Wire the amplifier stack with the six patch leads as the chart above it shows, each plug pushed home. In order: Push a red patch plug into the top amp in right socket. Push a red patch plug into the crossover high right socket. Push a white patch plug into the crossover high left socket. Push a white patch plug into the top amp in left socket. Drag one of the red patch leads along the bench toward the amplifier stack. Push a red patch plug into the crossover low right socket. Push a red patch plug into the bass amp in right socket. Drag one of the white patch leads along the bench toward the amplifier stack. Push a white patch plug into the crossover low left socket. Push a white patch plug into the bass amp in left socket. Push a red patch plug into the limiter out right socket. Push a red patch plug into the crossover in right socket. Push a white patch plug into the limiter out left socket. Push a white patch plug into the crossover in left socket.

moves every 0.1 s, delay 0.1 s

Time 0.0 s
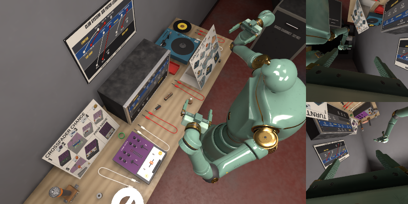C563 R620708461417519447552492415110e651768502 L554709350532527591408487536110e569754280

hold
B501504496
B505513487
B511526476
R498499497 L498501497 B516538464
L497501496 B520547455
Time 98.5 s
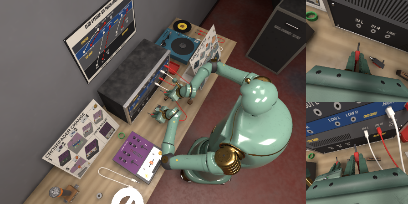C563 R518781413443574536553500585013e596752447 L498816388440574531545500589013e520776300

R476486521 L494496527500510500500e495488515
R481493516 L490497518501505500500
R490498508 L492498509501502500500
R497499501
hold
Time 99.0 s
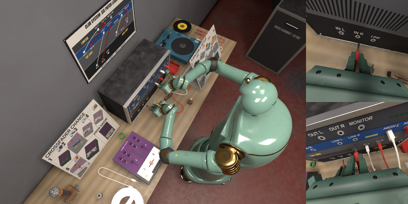C563 R509777420443574536553500585013e595750446 L494815396443573537554499584013e519772305

hold
hold
hold
L495500500
R500499501 L489500500
R498500504 L487500501
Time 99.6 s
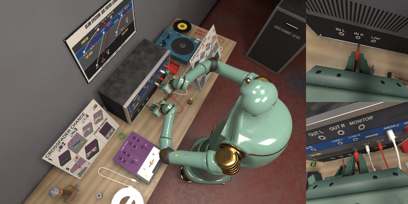C563 R509777420443574536553500585013e595750446 L491815396443573537554499584013e518772305

R495500508 L488500503
R494500509 L489499505
R493500508 L490499506
R491500506 L488501507
R490500505 L489501506
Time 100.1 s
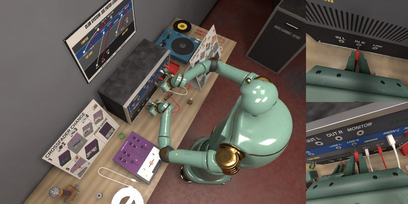C563 R505777423443574536553500585013e594750446 L486815399443573537554499584013e518770307

R490500507 L487501507
R490501507 L486501508
R489501508 L485501509500500502500
R487501509 L484501509
R487501509 L486501507
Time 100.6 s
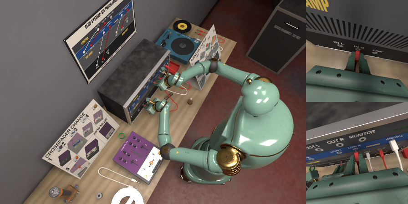C563 R502777425444575535553500585013e593750444 L483815401444574536554500584013e519769311

R486502509501500501500 L489502506
R490502507 L490501505
hold
hold
R498502502 L496501502
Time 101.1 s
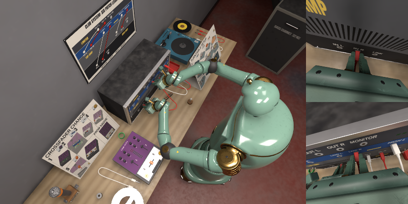C563 R500777427444575536553500585013e592749443 L483815401444574536554500584013e519769311

R502501500 L500501498
R503501499 L501501498
L501501498e499498498
hold
hold
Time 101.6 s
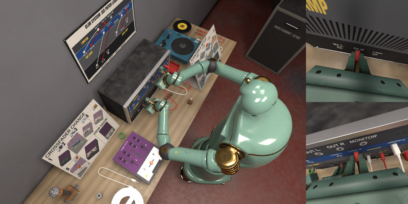C563 R500777427443574536553500585013e593750444 L483815401443573537554500584013e518769310

R502501499500500500517 L501501499500500500517
R502500499 L501500499
hold
R500499500
hold
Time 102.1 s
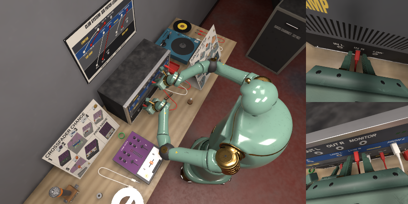C563 R501778427443574536553500585030e593750444 L483815401443573537554500584030e518769310

hold
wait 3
R509491495 L508491494
R520483490 L516481488500501500500
R533482490500501499500 L522474479500503500500
R543489493500501499503e517492519 L525472473499507499497
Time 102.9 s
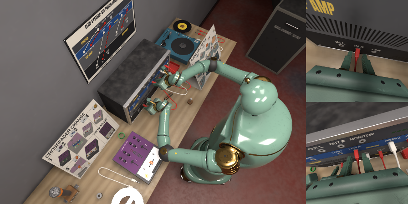C563 R506773424442574536553500585030e595748447 L487810398443573538555500583030e517768304

R549498498499500499500e525496524 L526472467498510498500
R552505501499500498500 L525473464497512498500
R554508502 L525473462497514498500e492480457
R554508502499501498500 L525474462498514498500e495478457
R553509502 L526474462498514497500
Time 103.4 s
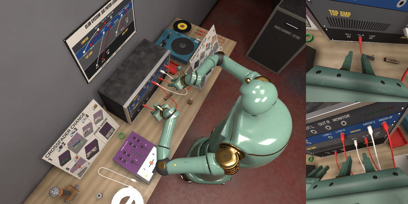C563 R535774424443575535553501585033e611748460 L502794378455576547573500568027e512760282

R551509502500501498503 L525475463497513497497
R542507502500500498500 L521479470497511498500
R531505502499500498500 L515485478498508499500
R518503501 L508492488499505499500
hold
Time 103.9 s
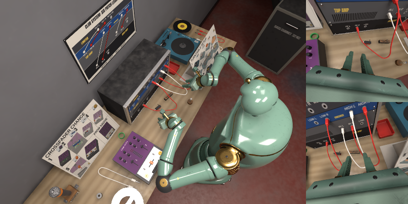C563 R554777424445576534553501585036e624747466 L512784364466578552584500555024e513752267

hold
hold
hold
hold
B500502500
R500500500 B500506500
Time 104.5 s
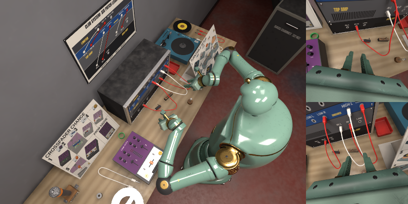C563 R555777425445577534553500585036e624746466 L512784364467579552584500554024e513752266

R500500499 B501513500
B502521500
B502528500
B502535500
B502540500
